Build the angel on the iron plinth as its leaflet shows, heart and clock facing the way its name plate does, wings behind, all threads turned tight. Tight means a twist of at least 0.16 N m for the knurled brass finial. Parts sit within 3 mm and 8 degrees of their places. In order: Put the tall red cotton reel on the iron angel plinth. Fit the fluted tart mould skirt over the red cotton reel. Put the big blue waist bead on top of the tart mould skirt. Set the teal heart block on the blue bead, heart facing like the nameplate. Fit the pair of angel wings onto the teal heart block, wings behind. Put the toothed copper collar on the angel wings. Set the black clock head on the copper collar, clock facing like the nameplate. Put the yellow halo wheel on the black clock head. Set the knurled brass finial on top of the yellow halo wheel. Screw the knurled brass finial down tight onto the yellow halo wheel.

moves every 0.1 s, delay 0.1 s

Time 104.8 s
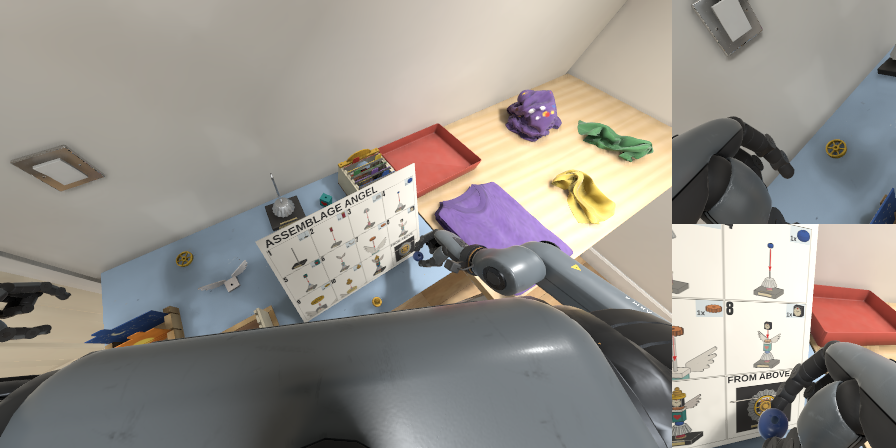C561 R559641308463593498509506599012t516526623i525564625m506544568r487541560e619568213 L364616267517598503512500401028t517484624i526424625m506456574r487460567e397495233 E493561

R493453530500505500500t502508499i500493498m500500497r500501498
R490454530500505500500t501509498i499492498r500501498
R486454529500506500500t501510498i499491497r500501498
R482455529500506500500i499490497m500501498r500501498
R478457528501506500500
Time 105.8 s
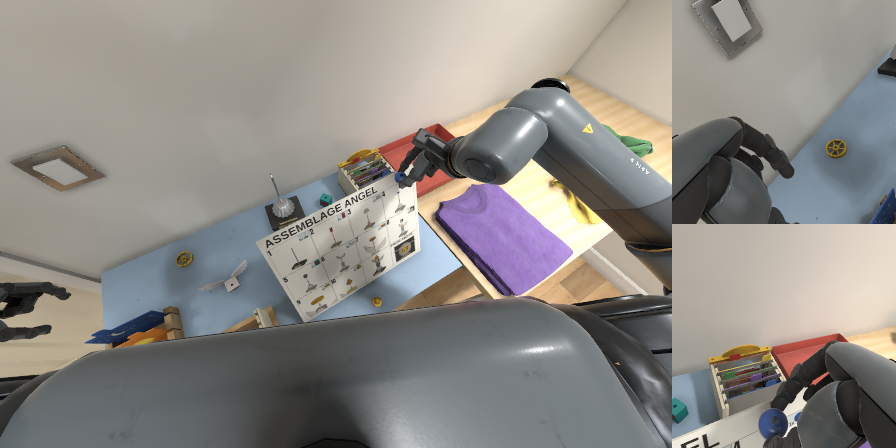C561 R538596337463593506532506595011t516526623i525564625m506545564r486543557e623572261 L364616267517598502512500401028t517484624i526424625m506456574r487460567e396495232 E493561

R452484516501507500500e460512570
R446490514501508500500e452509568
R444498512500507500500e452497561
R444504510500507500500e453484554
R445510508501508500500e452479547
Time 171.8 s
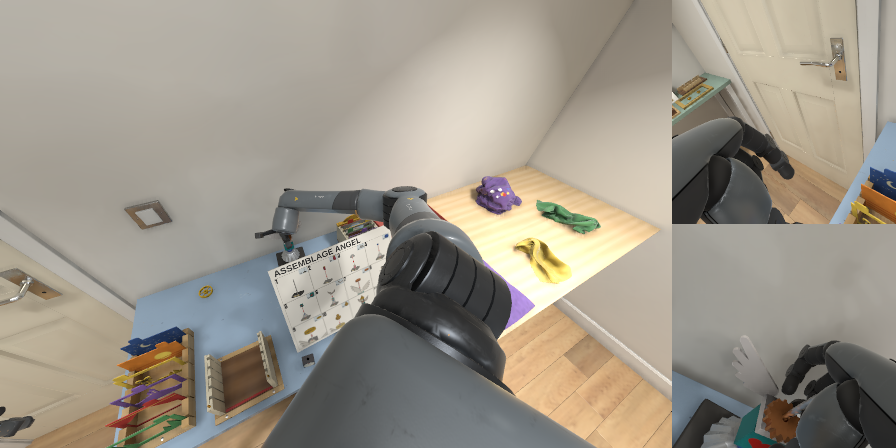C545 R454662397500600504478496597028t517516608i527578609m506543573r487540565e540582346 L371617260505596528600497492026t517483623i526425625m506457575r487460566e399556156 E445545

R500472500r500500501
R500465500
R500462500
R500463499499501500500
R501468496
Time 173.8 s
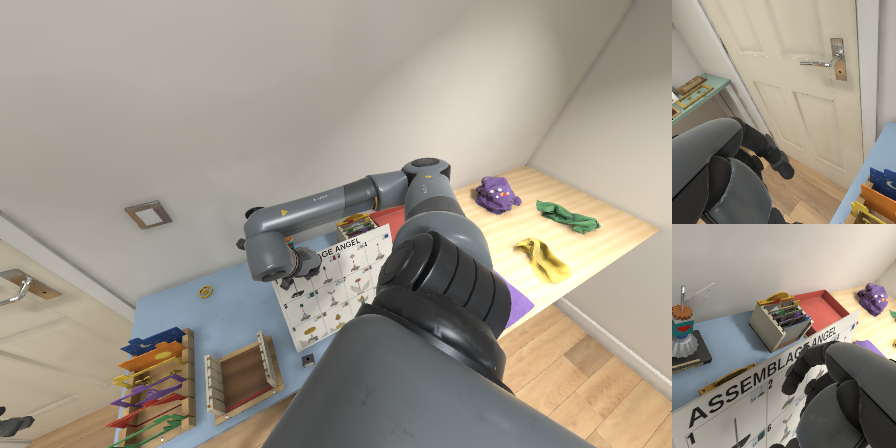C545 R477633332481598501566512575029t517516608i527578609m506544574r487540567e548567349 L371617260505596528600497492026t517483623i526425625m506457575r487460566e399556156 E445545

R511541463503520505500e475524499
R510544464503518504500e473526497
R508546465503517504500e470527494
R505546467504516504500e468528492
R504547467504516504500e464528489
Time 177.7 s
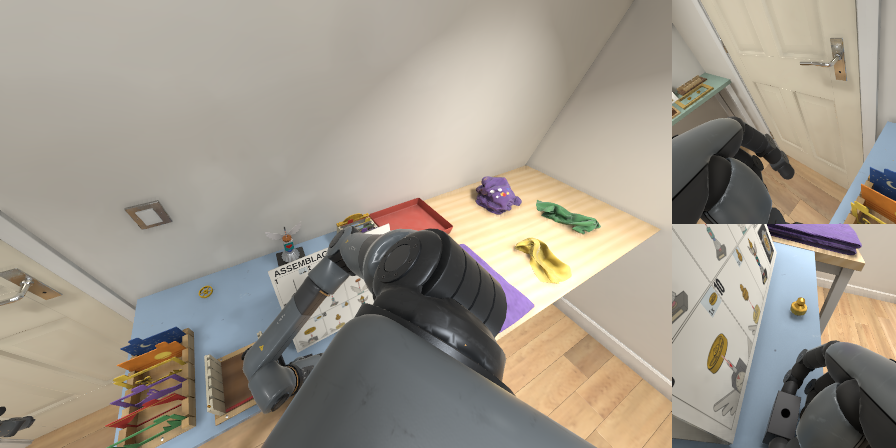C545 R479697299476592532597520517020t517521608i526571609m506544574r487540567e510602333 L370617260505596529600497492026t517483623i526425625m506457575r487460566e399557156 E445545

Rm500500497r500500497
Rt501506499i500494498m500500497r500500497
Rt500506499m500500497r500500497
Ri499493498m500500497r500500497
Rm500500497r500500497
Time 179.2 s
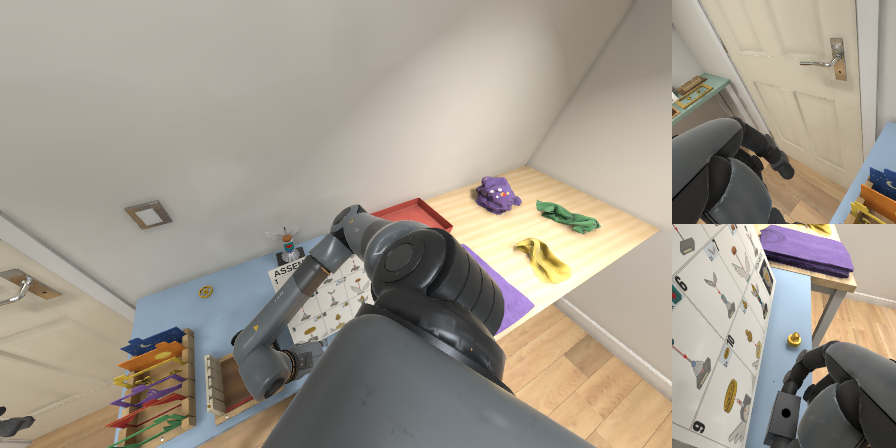C545 R479675303475592531596520517019t517522608i526570609m506545564r487542557e513591342 L371617260506596529600497492026t517483623i526425625m506457575r487460566e399557156 E445545

R497451522
R496453524500499500500e507460517
R495454527500498500500e509456516
R494456529
R494458532500498500500
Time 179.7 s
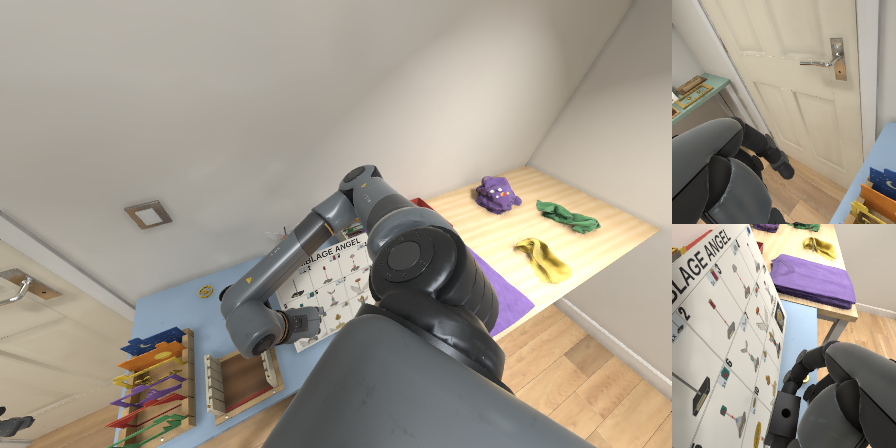C545 R477649315474592530596520521019t517522608i526570609m506545564r487542557e518571351 L371617260506596529600497492026t517483623i526425625m506457575r487460566e399556156 E445545

R493461534
R492464537500498500500
R490468540
R488472544501499500500
R486478547501499500500
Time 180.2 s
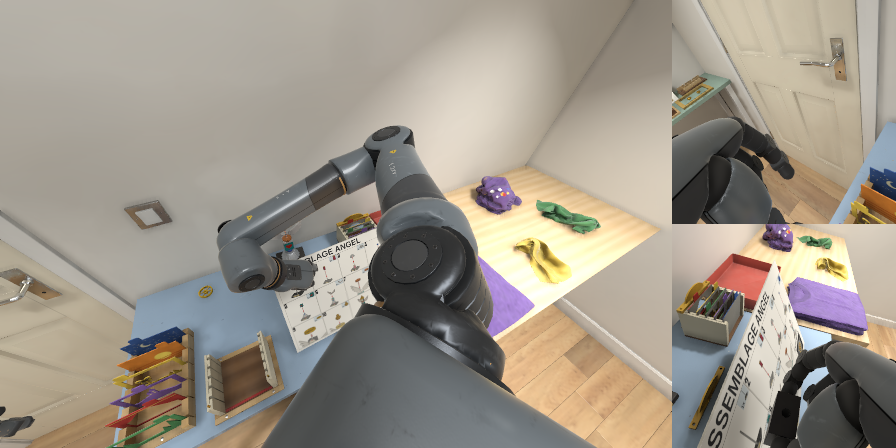C545 R473628334473592529595520524019t517522608i526570609m506545564r487542557e529552354 L370617260505596529600497492026t517483623i526425625m506457575r487460566e398556156 E445545

R486486548500498500500
R485495549
R484504549
R484512548
R484519546
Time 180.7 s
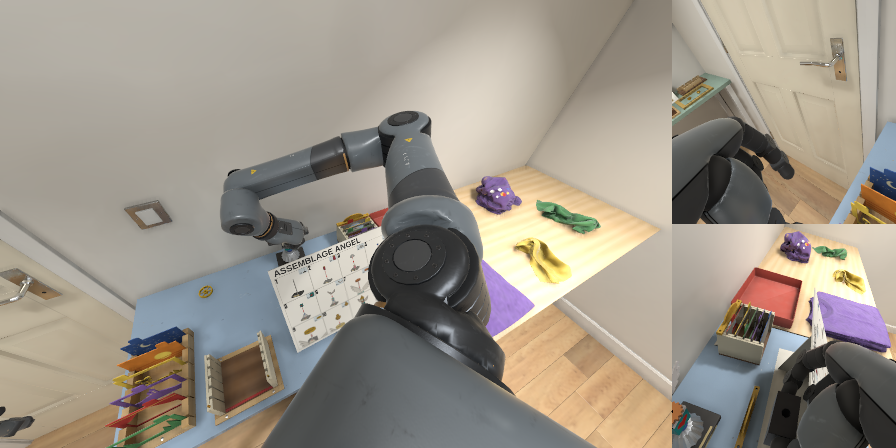C545 R465622360473592528595520526019t517522608i526570609m506545564r487542557e533547354 L370617260505596529600497492026t517483623i526425625m506457575r487460566e398556156 E445545

R485524541
R487527538501501500500
R489525532
R491521525t502505499r500501500
R494516519500501501500
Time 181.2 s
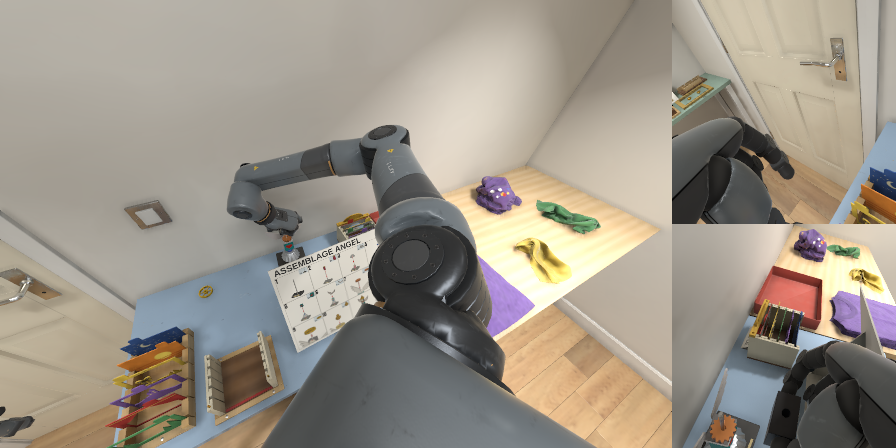C545 R458634382474592529595519525019t517522608i526570609m506545564r487542557e525554354 L371617260505596528600497492026t517483623i526425625m506457575r487460566e399556156 E445545

R496511512
R498507507
R500503503501500500500
hold
hold
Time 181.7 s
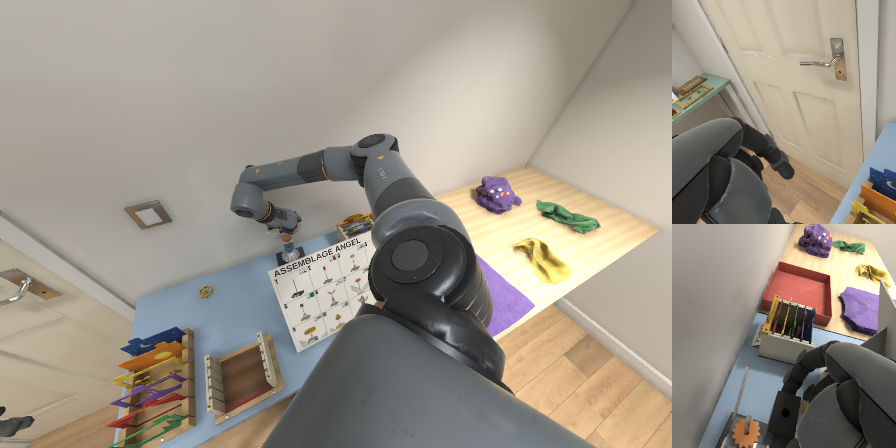C545 R456640389474592529595520524019t518522608i526570609m506545564r486543557e522557354 L371617260505596528600497492026t517483623i526425625m506457575r487460566e399556156 E445545

R498500504
R497500509501501500500
R496500513501501499500
R496501514502501499500
R497502512502501499500
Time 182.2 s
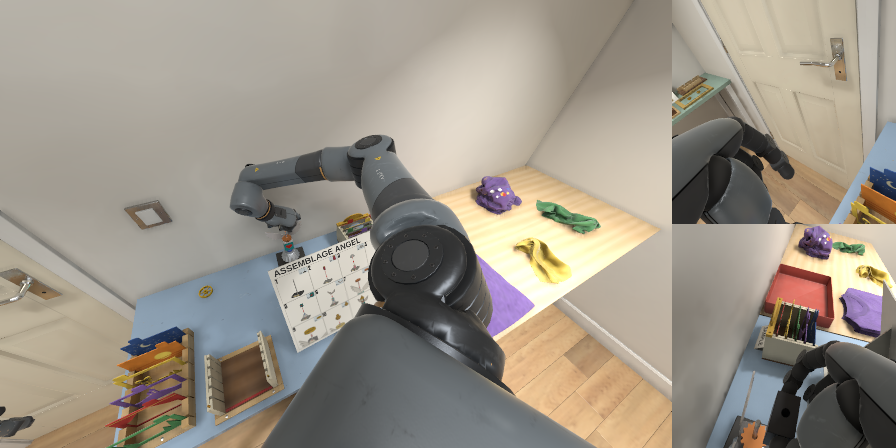C545 R454640392474592531595519523019t518522608i526570609m506545564r486543557e520558354 L370617260505596529600497492026t517483623i526425625m506457575r487460566e399556156 E445545

R498503508
R499504504
R500506501
hold
R501501500500501500500
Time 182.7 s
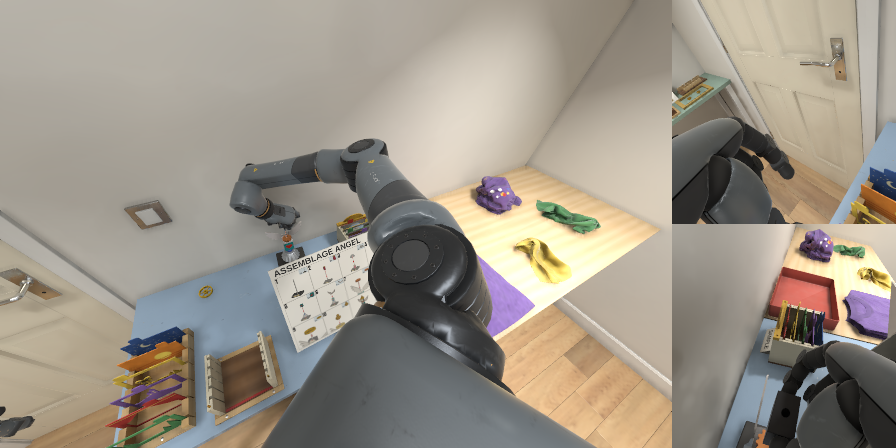C545 R453642396475591532596518523019t518522608i526570609m506545564r486543557e517560353 L371617260505596529600497492026t517483623i526425625m506457575r487460566e399556156 E445545

R500500500
hold
hold
hold
R501501500
R501502500
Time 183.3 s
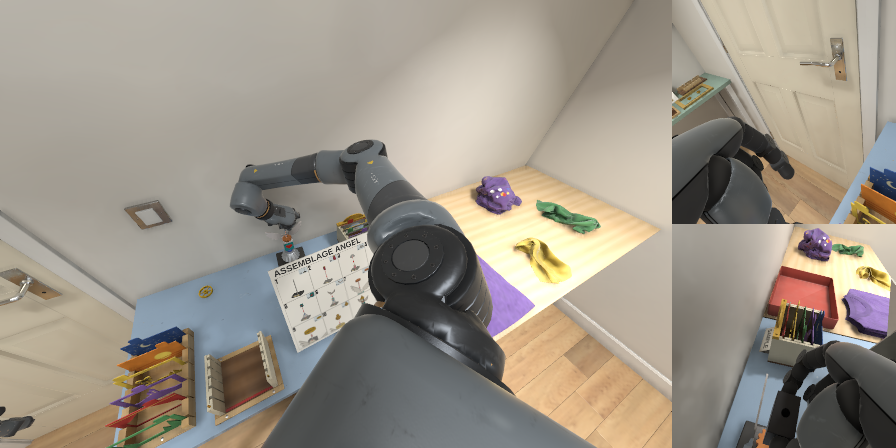C545 R453642396476591532596518522019t518522608i526570609m506545564r486543557e517560353 L371617260505596529600497492026t517483623i526425625m506457575r487460566e399556156 E445545

R501504500
R500505499
R500505499
R500504500
R500504500
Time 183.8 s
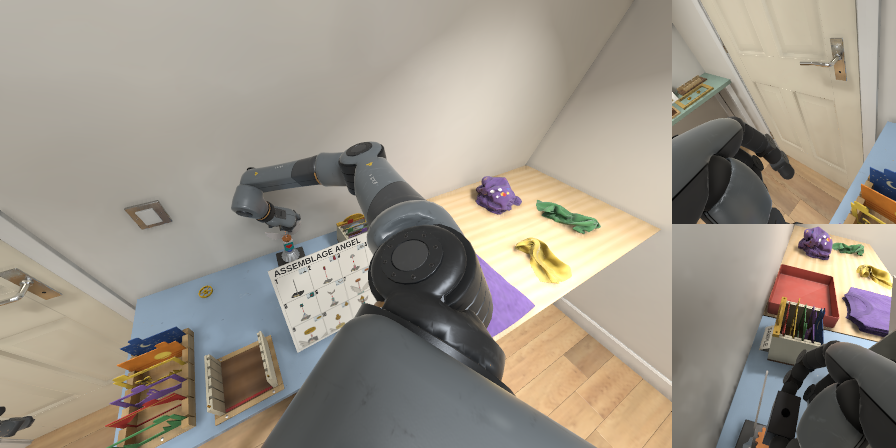C545 R454645396476591532596518522019t518522608i526569609m506545564r486543557e516561353 L371617260505596528600497492026t517483623i526425625m506457575r487460566e399556156 E445545

R500503500
R500502500
R500502500
R500503500
R500503500
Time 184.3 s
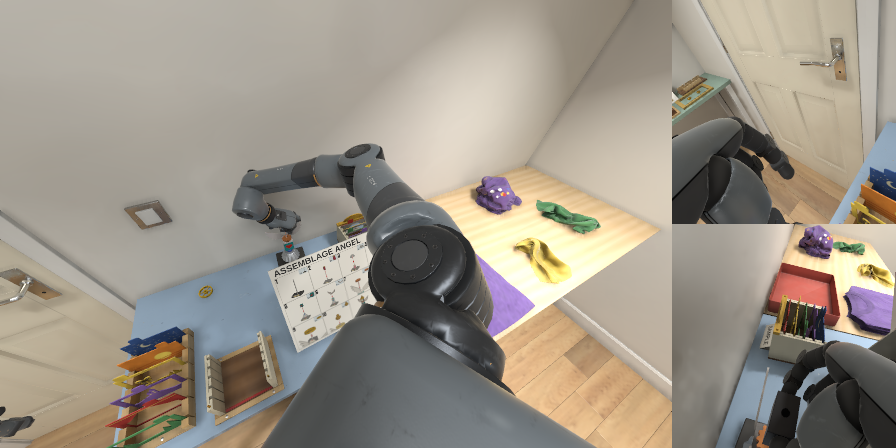C545 R453646396476591532596518522019t518522608i526569609m506545564r486543557e516562353 L370617260505596529600497492026t517483623i526425625m506457575r487460566e399556156 E445545

hold
hold
hold
R500503500
R500507500
R500512499
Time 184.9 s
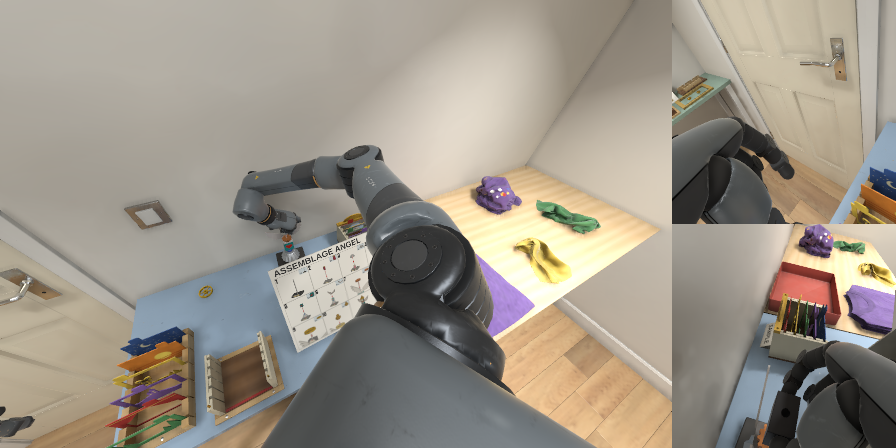C545 R453648396476591532596518522019t518522608i526569609m506545564r486543557e515563353 L370617260505596529600497492026t517483623i526425625m506457575r487460566e399556156 E445545

R500516500
R500517500
R500515500
R500512500
R500509500
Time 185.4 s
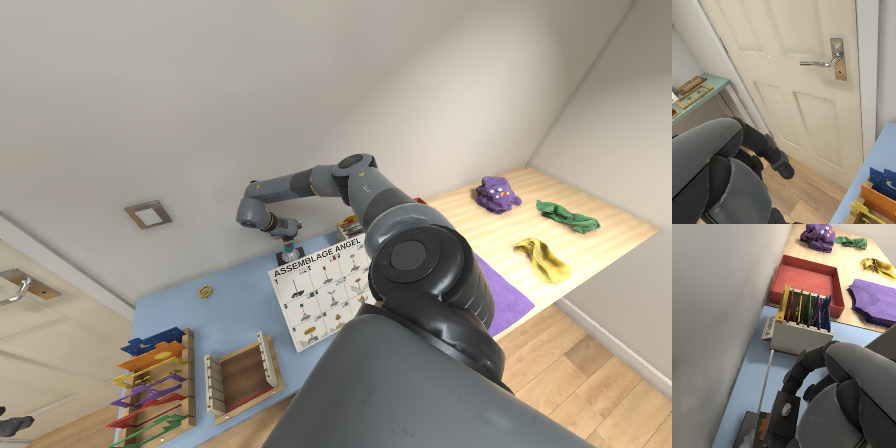C545 R453656396476591532596518522019t518522608i526569609m506545564r486543557e513567352 L371617260505596528600497492026t517483623i526425625m506457575r487460566e399556156 E445545

R500505499
hold
hold
Rt500503499i500496499
Rt499500500i500499500
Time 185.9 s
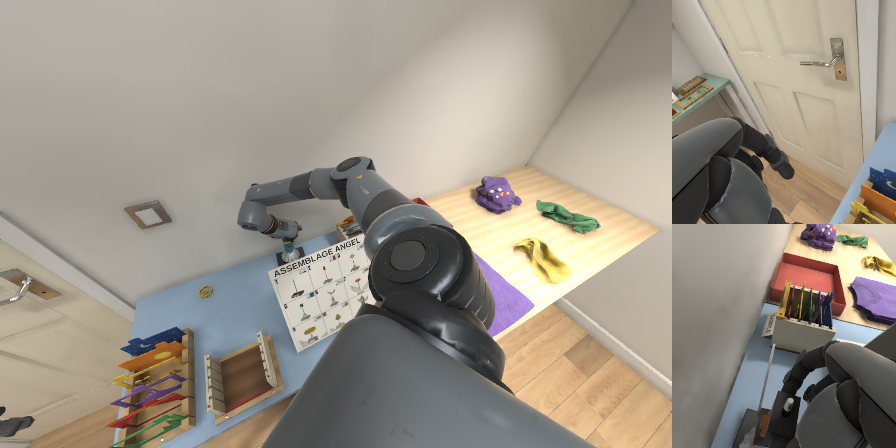C545 R453658396476591532596518522019t518522608i526569609m506545564r486543557e512568351 L370617260505596529600497492026t517483623i526425625m506457575r487460566e399556156 E445545

Rt500499500i500501500
Rt500498500i500502500
Rt500497500i500502500
Rt500497500i500503500
Rt501493501i501507500m500499504r500499504
Rt500495501m500498507r500499505
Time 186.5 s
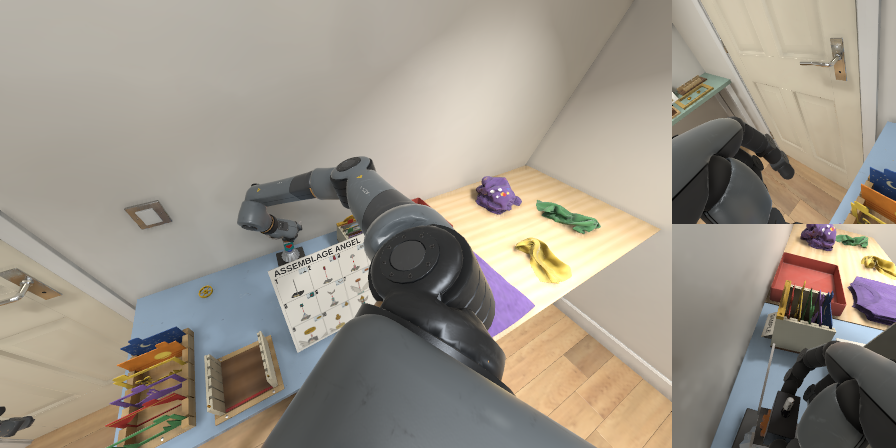C545 R453658396476591532596518522024t517519608i526573610m506545564r486543557e512568351 L371617260505596529600497492026t517483623i526425625m506457575r487460566e399556156 E445545

Rm500498507r500499505
Rm500500506r500499505
R500496500m500501504r500499505
R500490500m500501503
R500481500m500500502
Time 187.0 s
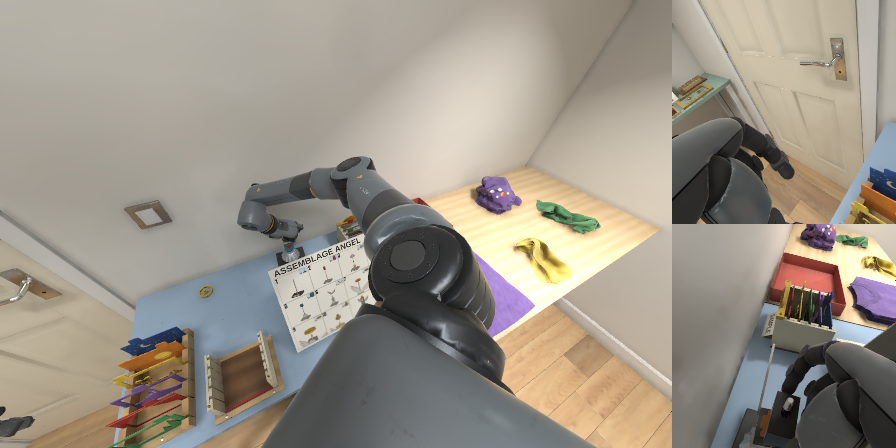C545 R453657396476591532596518522031t517514609i527579610m506544573r487541565e512568351 L371617260506596529600497492026t517483623i526425625m506457575r487460566e399556156 E445545

R500473500
R500469500
R500471500
R498477498500498500500
R494484495500496499500
